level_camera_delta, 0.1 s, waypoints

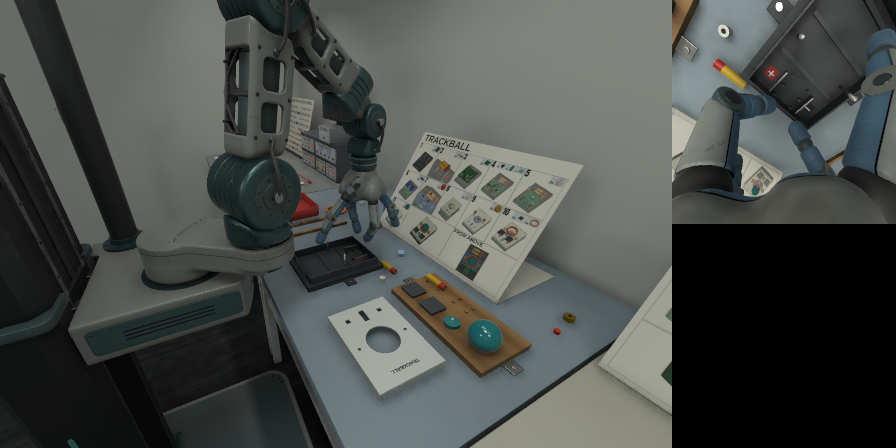R 56 350 660, 0 100 0, -43 0 90, 27, tips 0 -25 157, 111 0 148, 0 21 157, -100 0 154. Base. Camera 1224, -1 45 90, 100 2 0

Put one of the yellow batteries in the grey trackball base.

R508498491500499500513t500490500i500500500m500505499r506500502 B500500500
